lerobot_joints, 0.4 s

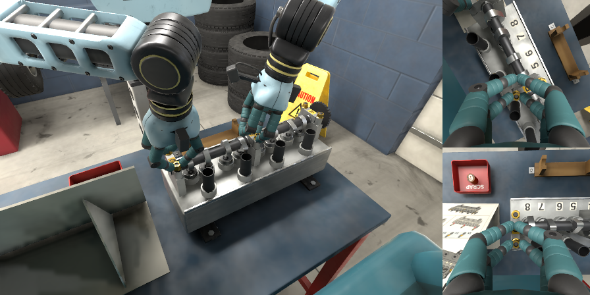R joints 77 30 -87 83 -87 95 144, 459 -123 193, -29 0 -96, 1 100 -1, 0, tips 19 -9 129, 19 4 127, -19 12 131, -19 -12 131. L joints 91 28 -107 89 -73 65 -154, 469 46 192, -14 -26 -96, -88 47 0, 0, tips 19 7 128, 19 -6 127, -19 -12 130, -19 13 131. Torso joints 803. Base. Camera 796 -202 509, -66 36 -66, 48 88 0
{"right_j1.pos": 77.3, "right_j2.pos": 29.7, "right_j3.pos": -87.3, "right_j4.pos": 82.8, "right_j5.pos": -87.3, "right_j6.pos": 95.1, "right_j7.pos": 143.9, "right_grip.pos": 0, "right_thumb_x.pos": 18.5, "right_thumb_y.pos": -9.2, "right_thumb_z.pos": 128.6, "right_index_x.pos": 18.6, "right_index_y.pos": 4.2, "right_index_z.pos": 127.2, "right_middle_x.pos": -18.6, "right_middle_y.pos": 11.8, "right_middle_z.pos": 130.6, "right_ring_x.pos": -18.6, "right_ring_y.pos": -12.5, "right_ring_z.pos": 130.9, "left_j1.pos": 91.4, "left_j2.pos": 28.3, "left_j3.pos": -106.9, "left_j4.pos": 88.6, "left_j5.pos": -72.7, "left_j6.pos": 65.3, "left_j7.pos": -153.5, "left_grip.pos": 0, "left_thumb_x.pos": 18.5, "left_thumb_y.pos": 7.3, "left_thumb_z.pos": 128.4, "left_index_x.pos": 18.6, "left_index_y.pos": -6.1, "left_index_z.pos": 127.3, "left_middle_x.pos": -18.6, "left_middle_y.pos": -11.8, "left_middle_z.pos": 130.0, "left_ring_x.pos": -18.6, "left_ring_y.pos": 12.8, "left_ring_z.pos": 130.5, "t1.pos": 803.1, "forward.pos": 0.0, "left.pos": 0.0, "turn_left.pos": 0.0}

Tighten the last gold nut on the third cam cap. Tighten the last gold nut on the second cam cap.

{"right_j1.pos": 76.2, "right_j2.pos": 32.7, "right_j3.pos": -86.0, "right_j4.pos": 84.8, "right_j5.pos": -85.1, "right_j6.pos": 90.8, "right_j7.pos": 161.5, "right_grip.pos": 0, "right_thumb_x.pos": 18.5, "right_thumb_y.pos": -2.6, "right_thumb_z.pos": 125.2, "right_index_x.pos": 18.6, "right_index_y.pos": -6.0, "right_index_z.pos": 121.2, "right_middle_x.pos": -18.6, "right_middle_y.pos": -8.1, "right_middle_z.pos": 120.5, "right_ring_x.pos": -18.6, "right_ring_y.pos": 7.8, "right_ring_z.pos": 120.4, "left_j1.pos": 91.1, "left_j2.pos": 27.9, "left_j3.pos": -106.6, "left_j4.pos": 87.9, "left_j5.pos": -72.2, "left_j6.pos": 66.4, "left_j7.pos": -156.8, "left_grip.pos": 0, "left_thumb_x.pos": 18.5, "left_thumb_y.pos": 0.8, "left_thumb_z.pos": 125.0, "left_index_x.pos": 18.6, "left_index_y.pos": 4.1, "left_index_z.pos": 121.4, "left_middle_x.pos": -18.6, "left_middle_y.pos": 5.8, "left_middle_z.pos": 121.2, "left_ring_x.pos": -18.6, "left_ring_y.pos": -6.3, "left_ring_z.pos": 121.2, "t1.pos": 803.3, "forward.pos": 0.1, "left.pos": 0.0, "turn_left.pos": 0.0}
